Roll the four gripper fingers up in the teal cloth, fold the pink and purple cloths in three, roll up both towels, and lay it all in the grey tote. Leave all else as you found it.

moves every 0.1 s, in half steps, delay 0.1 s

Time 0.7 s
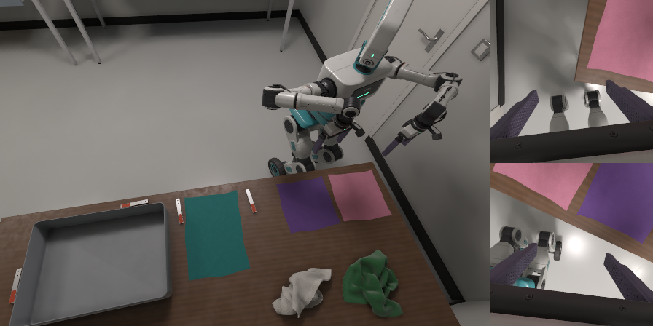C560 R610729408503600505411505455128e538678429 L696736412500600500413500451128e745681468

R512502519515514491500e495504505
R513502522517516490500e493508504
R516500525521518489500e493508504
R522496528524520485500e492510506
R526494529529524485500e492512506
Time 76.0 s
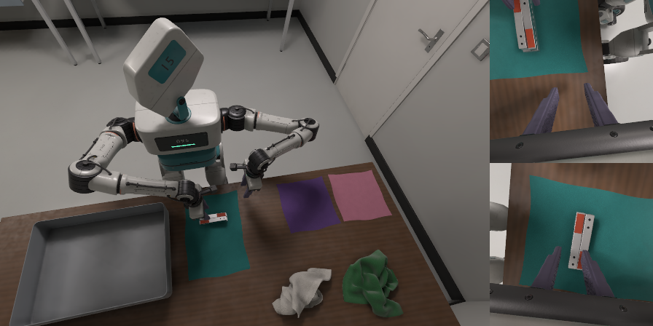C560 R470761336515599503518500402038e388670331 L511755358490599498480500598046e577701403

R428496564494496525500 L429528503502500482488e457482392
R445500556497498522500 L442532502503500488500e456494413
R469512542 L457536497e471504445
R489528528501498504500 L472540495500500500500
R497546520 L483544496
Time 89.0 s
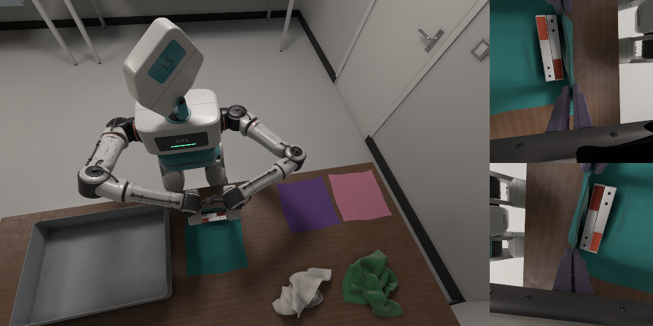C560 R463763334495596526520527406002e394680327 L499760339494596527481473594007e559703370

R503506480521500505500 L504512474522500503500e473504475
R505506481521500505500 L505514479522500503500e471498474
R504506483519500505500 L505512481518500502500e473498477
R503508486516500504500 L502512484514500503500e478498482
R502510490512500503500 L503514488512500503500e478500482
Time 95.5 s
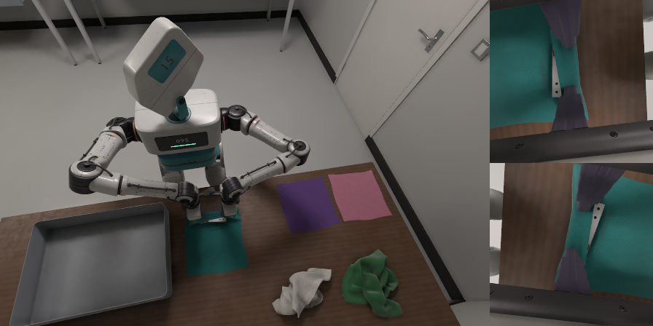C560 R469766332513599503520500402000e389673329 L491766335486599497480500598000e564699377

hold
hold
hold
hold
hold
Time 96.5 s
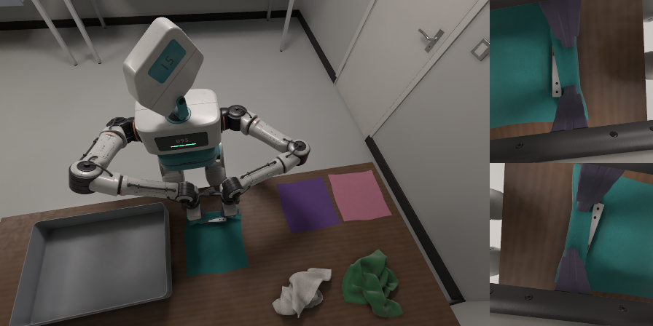C560 R469766332513599503520500402000e389673329 L491766335486599497480500598000e564699377

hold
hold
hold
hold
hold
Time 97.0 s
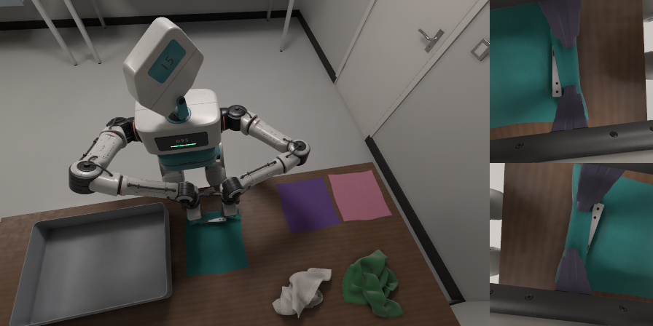C560 R469766332513599503520500402000e389673329 L491766335486599497480500598000e564699377

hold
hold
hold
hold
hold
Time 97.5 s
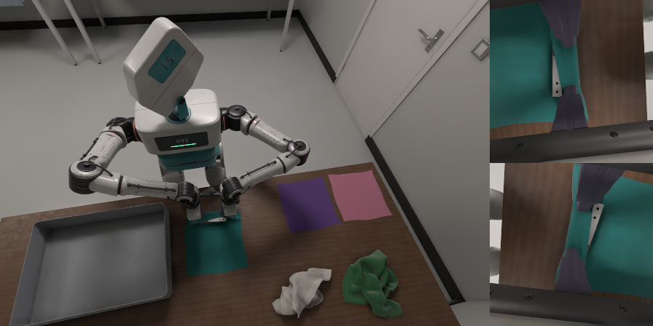C560 R469766332513599503520500402000e389673329 L491766335486599497480500598000e564699377

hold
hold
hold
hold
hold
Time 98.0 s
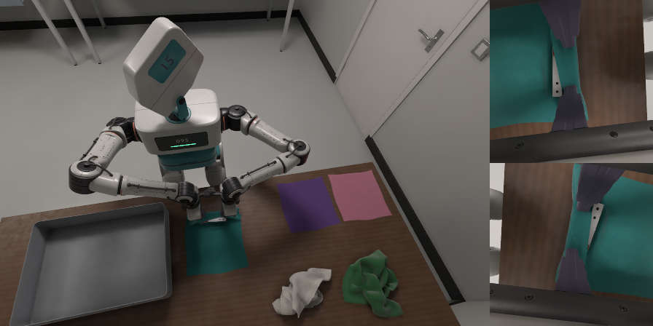C560 R469766332513599503520500402000e389673329 L491766335486599497480500598000e564699377

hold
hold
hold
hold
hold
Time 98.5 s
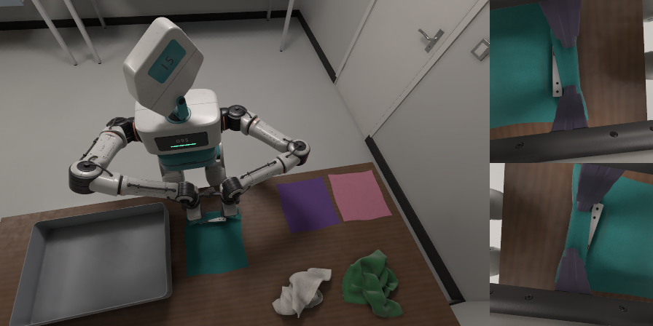C560 R469766332513599503520500402000e389673329 L491766335486599497480500598000e564699377

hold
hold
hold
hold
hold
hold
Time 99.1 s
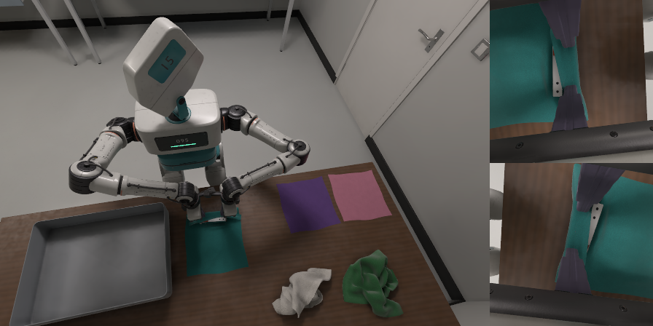C560 R469766332513599503520500402000e389673329 L491766335486599497480500598000e564699377

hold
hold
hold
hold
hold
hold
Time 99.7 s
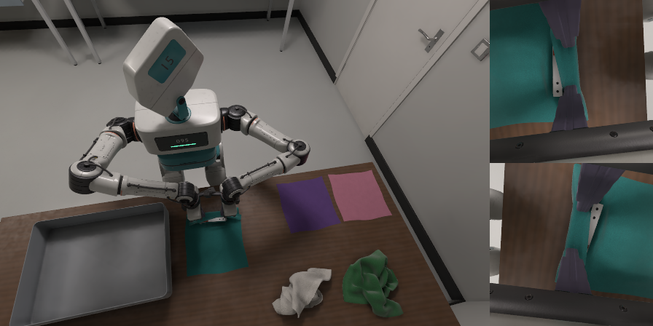C560 R469766332513599503520500402000e389673329 L491766335486599497480500598000e564699377

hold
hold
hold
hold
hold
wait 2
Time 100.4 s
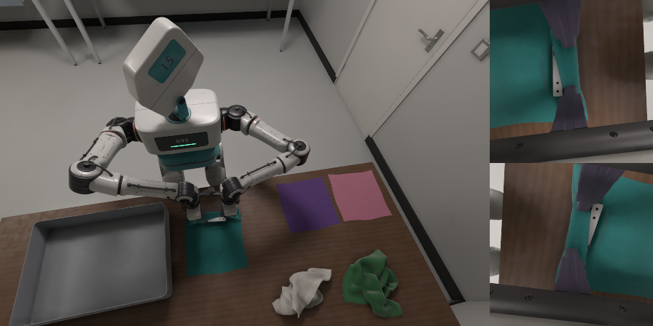C560 R469766332513599503520500402000e389673329 L491766335486599497480500598000e564699377

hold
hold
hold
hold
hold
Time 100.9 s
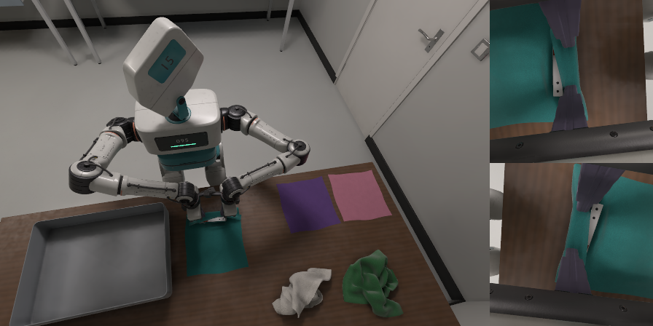C560 R469766332513599503520500402000e389673329 L491766335486599497480500598000e564699377

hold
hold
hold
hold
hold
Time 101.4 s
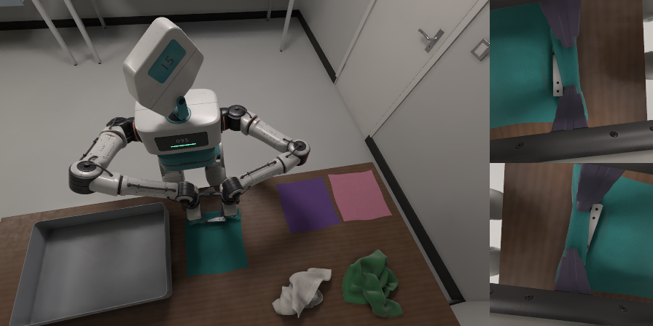C560 R469766332513599503520500402000e389673329 L491766335486599497480500598000e564699377

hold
R501500494 L501500494
R503500488 L503500488
R503500486 L503502486
R503500486e502500500 L501500488
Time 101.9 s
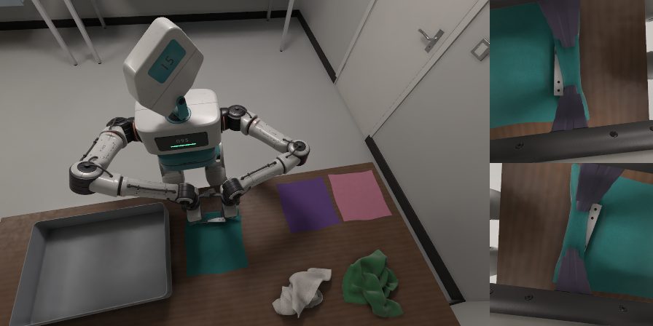C560 R469766330513599503520500402000e389674329 L492766333486599497480500598000e564700377

R503500486e502500500 L501500488
R503500486e502500500 L503500486
R503500486 L503500486
R503500486 L503500488
hold
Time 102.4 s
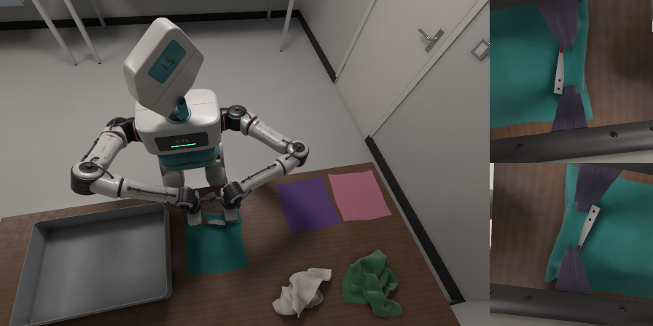C560 R470766327513599503520500402000e390675329 L493766330486599497480500598000e563700375

hold
hold
hold
hold
hold
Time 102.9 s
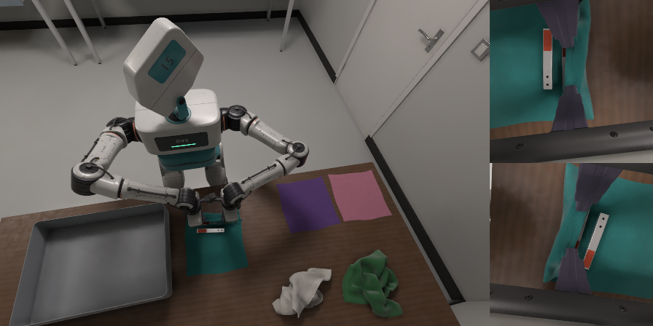C560 R470766326513599503520500402000e390675329 L493766330486599497480500598000e563700375

hold
hold
hold
hold
hold
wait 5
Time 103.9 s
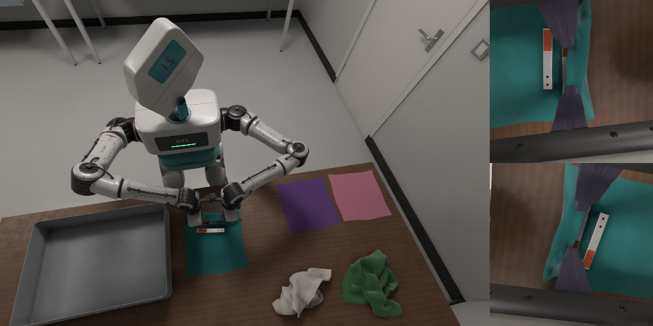C560 R470766326513599503520500402000e390675329 L493766330486599497480500598000e563700375

hold
hold
hold
hold
R492490498499500504510 L508490502501500496510
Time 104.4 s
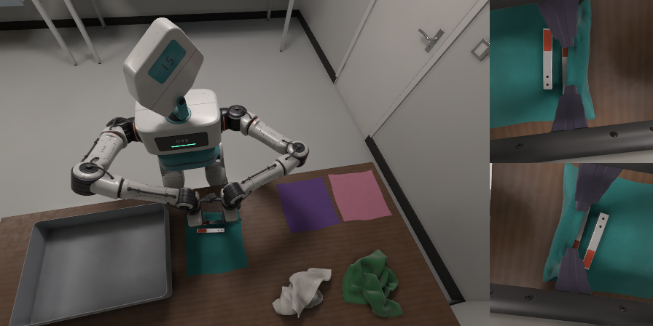C560 R470766326513599503520500402000e390675329 L493766330486599497480500598000e563700375

R486480499498500508520 L517480506502500492520e500480502
R483476502498500508500 L522478510502500490500e501478504
R483480504500500508536 L521482514502500490536e504484507
R480484507499500510500 L520484518502500492500e502488507
R479486511498500510521 L518486519502500492521
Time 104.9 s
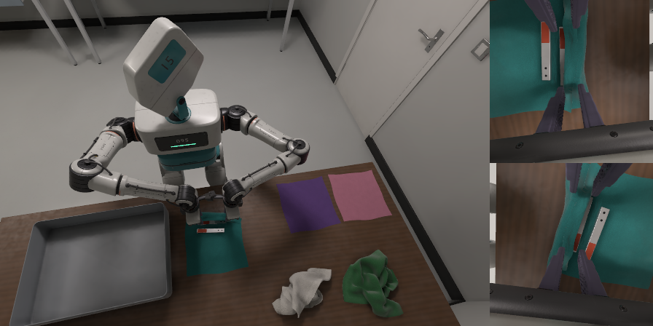C560 R466761327507600502520500402036e390671331 L497761332493600499480500598036e563695377

R476490521498500510500 L518488525502500490500
R476492523498500510500 L515492529502500490500
R486494515 L510496519
hold
R498500500
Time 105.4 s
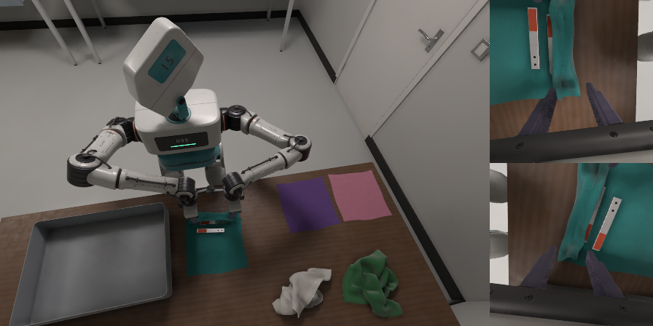C560 R461759331500600499520499402056e390667332 L501759338500600500479500598057e564694379

hold
R498500501502500500478 L500500500500500500478
R494506509 L504504499
R488510514500500500460 L509510498500500500460
R484514515 L511514499
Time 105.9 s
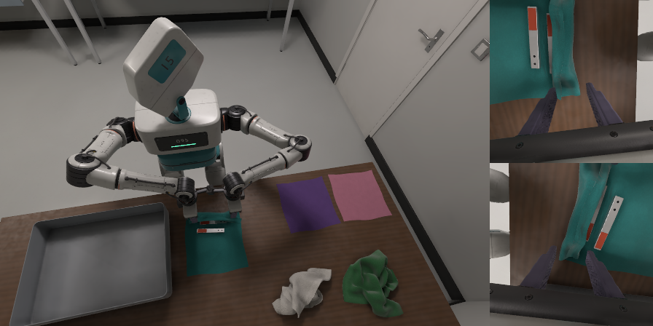C560 R460760332500600500520500402044e388668332 L502760337500600500479500598051e565694379

R486514515500500500474 L509516498500500500468
R488516514 L508516500
R489516510500500500495e498498501 L506516500500500500495
R492516506e500498502 L506516500
R493518504e500502500 L504518499
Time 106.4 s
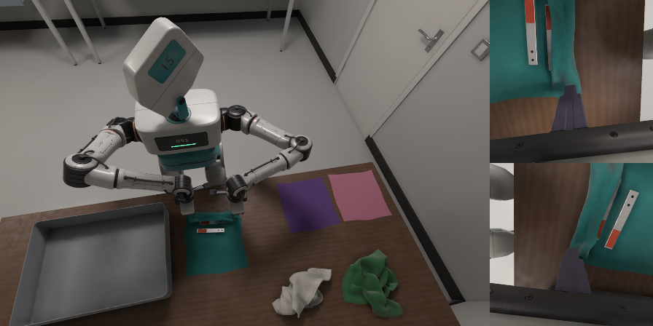C560 R456764336500600500520500402000e387667332 L504764337500600500480500598000e566697380

R495522503 L504520499
R498524501 L502524500
R498526501 L502526500
R498526501 L502526500
R500520500 L502522500
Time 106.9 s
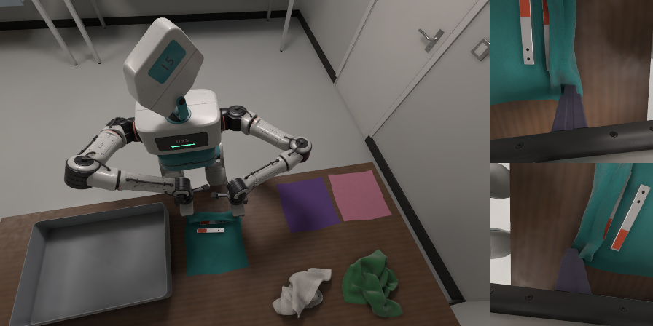C560 R455770336500600500520500402000e388670331 L505770337500600500479500598000e566700380

R500514500 L500516500
R499508498 L499508498
R500504494 L500502494
R503502488 L502500490
R503500486 L503500486e495492495
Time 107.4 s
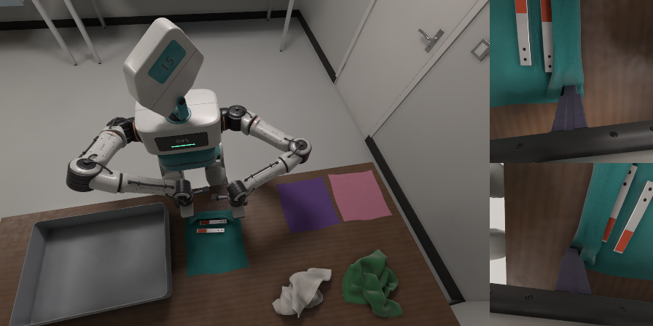C560 R455773335500600500520500402000e388672330 L505773336500600500480500598000e566701380

R504500483 L504500483
R503500478 L505500481
R504500476 L505500479
R506500475 L504500476
R504500484 L502500484
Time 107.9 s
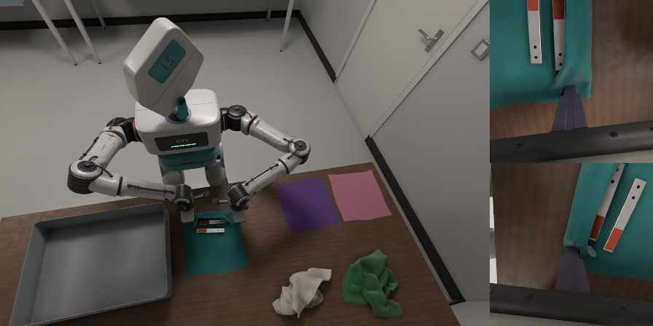C560 R456773330500600500520500402000e388674329 L506773331500600500479500598000e565700378

hold
R500500500
hold
R500498500 L502498500
R497490503e499488506 L502490500
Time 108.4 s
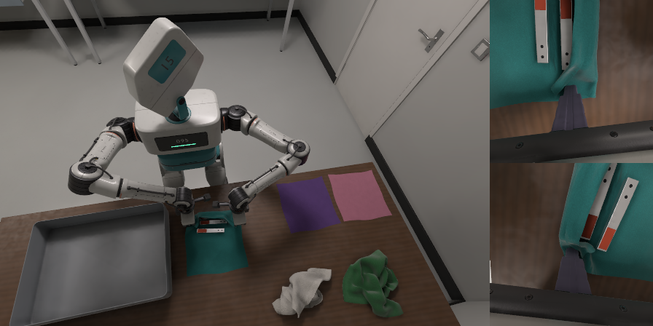C560 R457773328500600500520500402000e388674329 L507773330500600500480500598000e565700378

R496478507 L501478502
R497472505 L501472502
R498470501500500500513 L501470502500500500513
R502468499 L499468504
R507464498501500496540 L495464505500500502540
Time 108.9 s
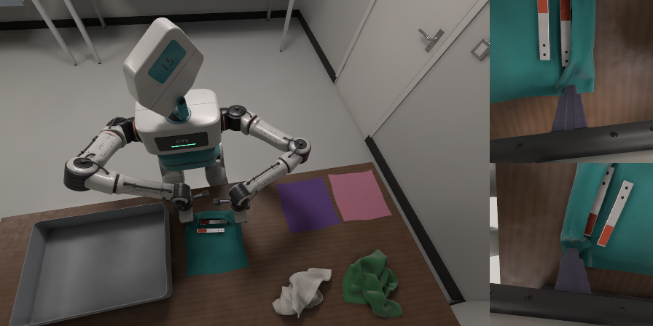C560 R456765329500600500520500402000e386670331 L507766331500600500479500598000e565697379

R512462493501500494540 L493462504499500506540
R517460488502500492540e492488506 L491460504498500508540
R522456485502500492540 L489456503498500510540
R525458484502500490529 L486458505499500510539
R515474489 L489474503
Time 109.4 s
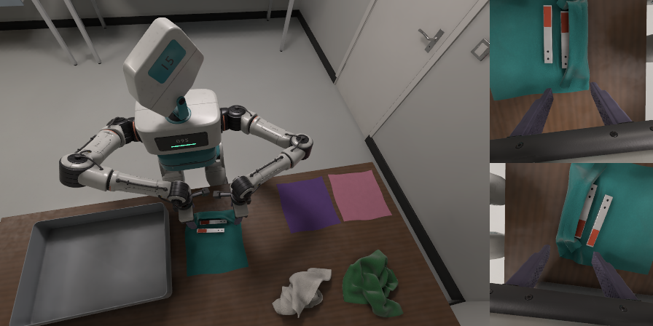C560 R461754326508600502520500402090e384668332 L504754332492600498479500598090e566694381

hold
R502500500
hold
hold
hold
R479502509488504491491 L489502487499506498485
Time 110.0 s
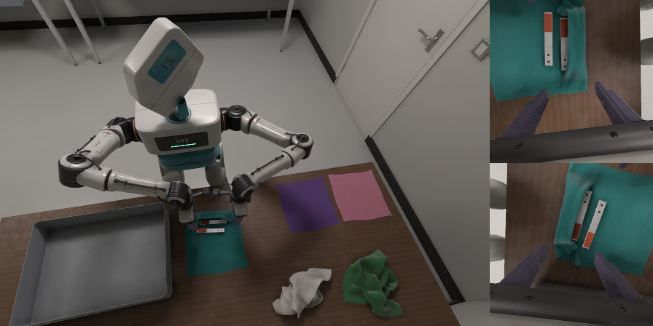C560 R462753326508600502520500402090e384668332 L503753332492600499479500598089e566694381

R462504519477508484483 L478502474499510496471e471488466
R455502524474508481500 L470502472501512494500
R459502523476506482482 L472504472501510494465
R464504522479506484500e449472532 L473508475499510496500
R466504520483504485495e459476531 L473510477499508496491
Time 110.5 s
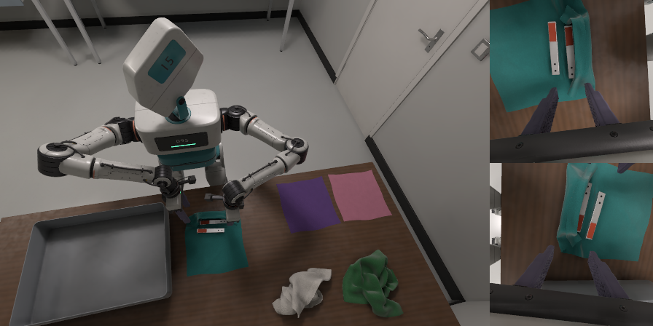C560 R452754331523595481513477403066e367660340 L497754325496600500488500599048e558692371

R471504517485504488500e465486524 L472510479499508496500
R473504516486504490497e471494517 L472512481499508496494
R478506513490502491500e477498511 L473512483500506498500
R485504509492500492500 L473512485500504498497
R493504504 L472516487
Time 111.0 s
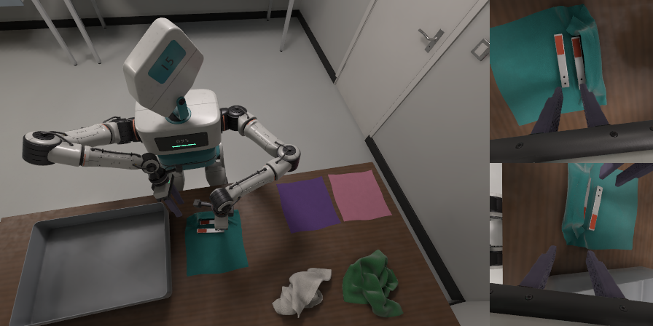C560 R445755335532589468507464407058e359658344 L490757320499600500495500600030e550692364

L473516491
R500502500 L484510496
L494502499
hold
hold
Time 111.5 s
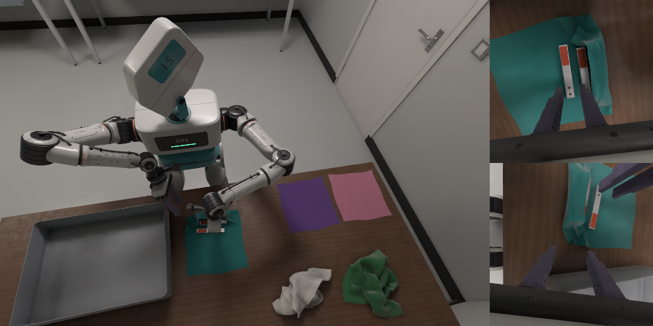C560 R445756335533588467506463407058e359658344 L485760318500600500496500600030e547693361

L500500500500502500485
hold
L500500500500500500500
hold
hold
hold
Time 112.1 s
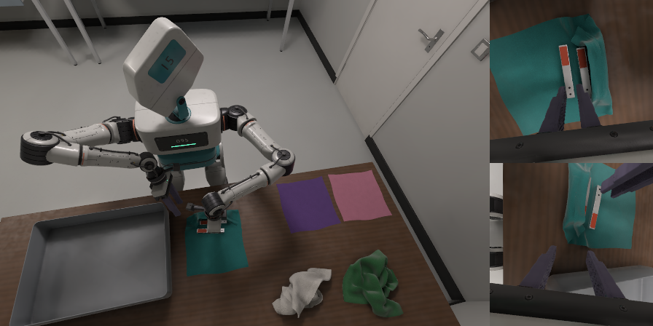C560 R445756335533588467506463407058e359658344 L485760318500600500496500600015e547693361

L500500500500500500495
hold
hold
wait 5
B500500505
B500500519
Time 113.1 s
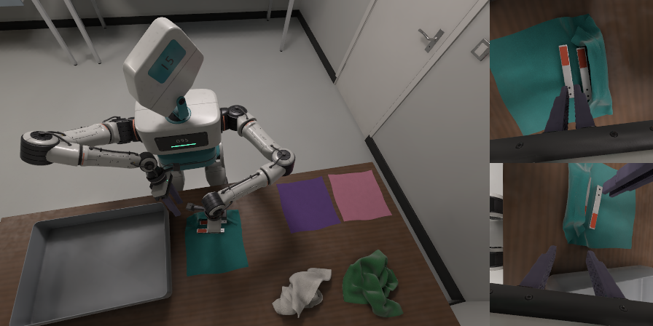C560 R445756335533588467507463407058e359658344 L485760319500600500496500600010e547693362

B500500537
R502500500 L504500501 B500500548
B500500547
L500500500 B500500535
B500500516
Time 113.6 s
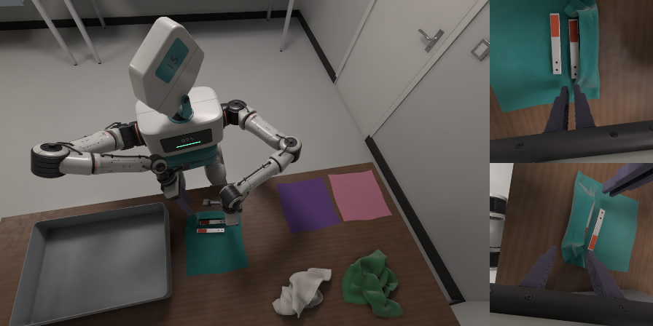C560 R459756337538588472521463410058e372658332 L501760327500600500481500598010e555693379

R498500500 L496500499
hold
hold
hold
L467502483500508500509
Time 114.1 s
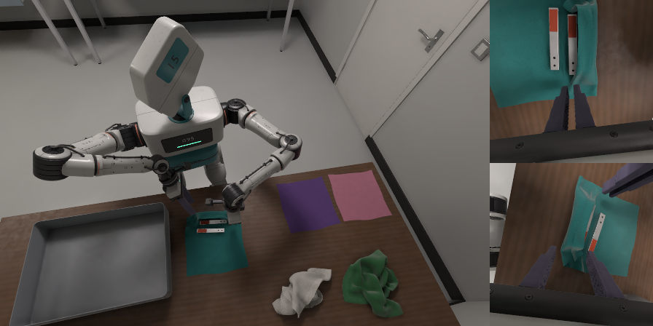C560 R459756337538588472521463410058e372658332 L501760327500600500480500598010e555693379

L434502467500518500515
L426506465500520500500
L437508470500516500505
L450510477498510500500
L461510484498506500500
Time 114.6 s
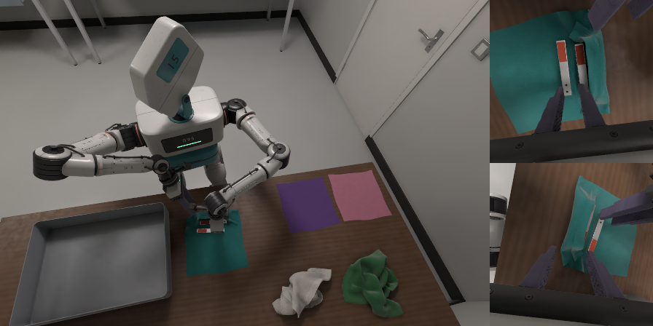C560 R459756337538588472521463410058e373658332 L485761319500600501495499600028e541695368

L471514491e478498488
L481518495
L486522497
L492524498
L494516499
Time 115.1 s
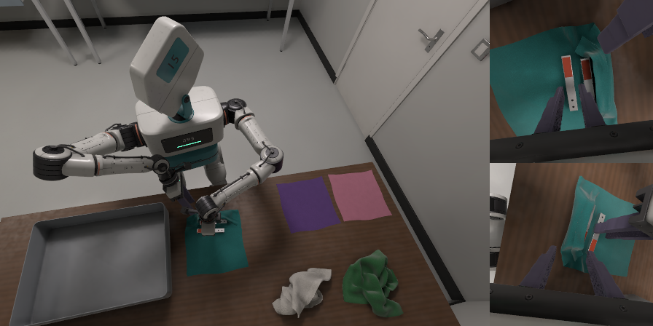C560 R459756337538588472521463410058e373658332 L479767317501600500496500600028e537697365

hold
L500500500
hold
L500502500
L500508500
L500514500
L500518498
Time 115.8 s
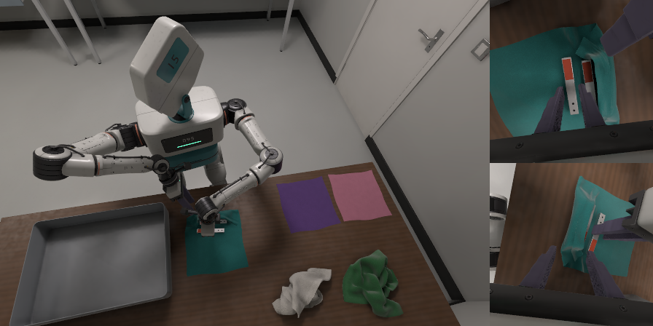C560 R459756337538588472521463410058e372658332 L479768317500600500496500600028e537698365

L499518498
L498518500
L500518500
hold
hold
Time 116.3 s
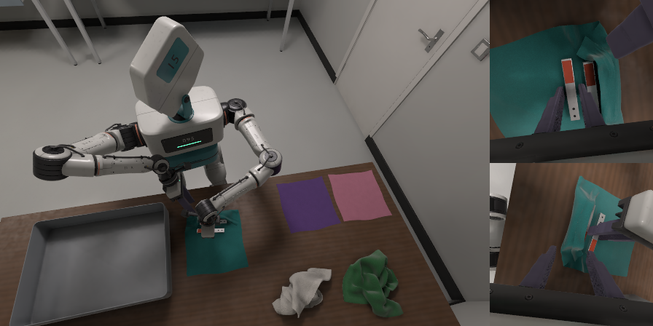C560 R459756337538588472521463410058e372658332 L479773317500600500496500600028e536700365

L500500500
L500500500500502500500
hold
hold
hold
L500500500500500500487
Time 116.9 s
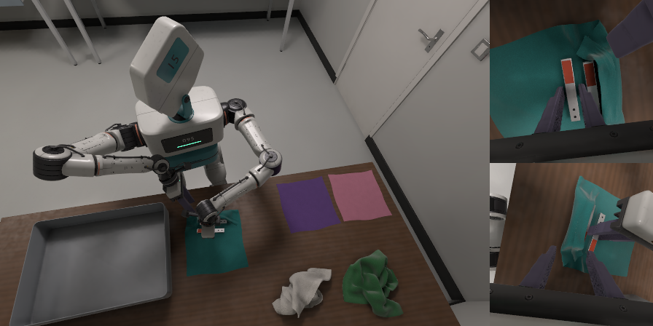C560 R459756337538588472521463410058e372658332 L479773317500600500497500600028e536700365

hold
hold
hold
L500500500500500500491
hold
hold
